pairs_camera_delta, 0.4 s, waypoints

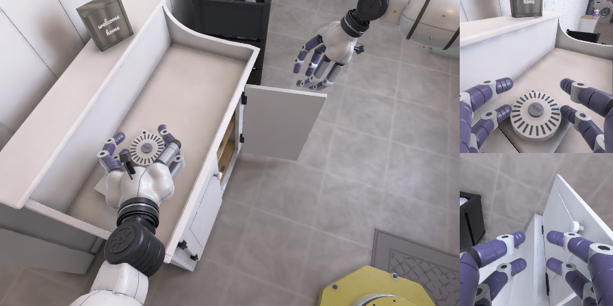R 297 -298 1117, -39 44 81, 9 89 -45, 39, tips 29 -32 234, 29 32 234, -29 32 234, -29 -33 234. L -238 -27 795, -18 -63 76, 98 -18 8, 88, tips 29 57 234, 29 -57 234, -29 -62 235, -29 61 235. Camera 1432, -1 -45 -89

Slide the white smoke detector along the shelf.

R: position x=+0 y=+0 z=+0 rotation rx=+0.0 ry=-0.1 rz=+0.0 grip=+1 thumb thumb_x=+0 thumb_y=+0 thumb_z=+0 index index_x=+0 index_y=+0 index_z=+0 middle middle_x=+0 middle_y=+0 middle_z=+0 ring ring_x=+0 ring_y=+0 ring_z=+0 | L: position x=+10 y=-4 z=+2 rotation rx=-0.1 ry=-0.1 rz=+0.1 grip=+1 thumb thumb_x=+0 thumb_y=+0 thumb_z=+0 index index_x=+0 index_y=+0 index_z=+0 middle middle_x=+0 middle_y=+19 middle_z=-3 ring ring_x=+0 ring_y=-17 ring_z=-2
